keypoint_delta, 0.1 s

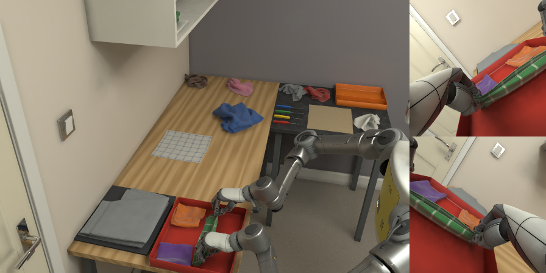R 56 1145 1262, -38 92 10, -89 -39 22, 0, tips 18 47 134, 26 59 137, 5 57 135, -11 51 132. L 1 1145 1043, -37 92 10, 90 38 -22, 0, tips 18 -45 134, 23 -59 137, 7 -57 135, -11 -49 129. Base. Camera 1195, 0 53 85, 100 0 0

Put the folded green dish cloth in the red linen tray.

R504508499502500499501501499t503528486i495476490m500492496 L504507498501501500501501500t503474488i499520492m499507495r500500500 B500500500
